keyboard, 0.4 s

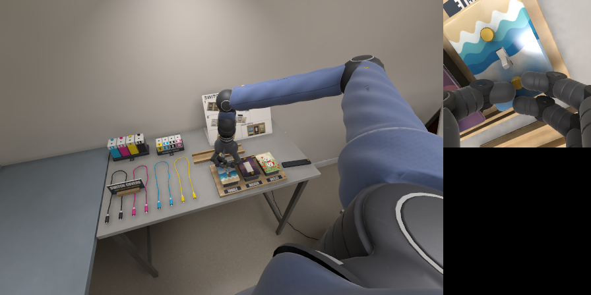R 19 718 627, 0 100 0, -96 0 27, 0, tips 0 -13 158, 15 13 160, -15 6 158. Base. Head -32 43. Camera 1639, 0 69 73, 100 0 0

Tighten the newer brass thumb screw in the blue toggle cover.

> d3 s3 e32 x1 thumb 0 -3 2 index 0 5 2
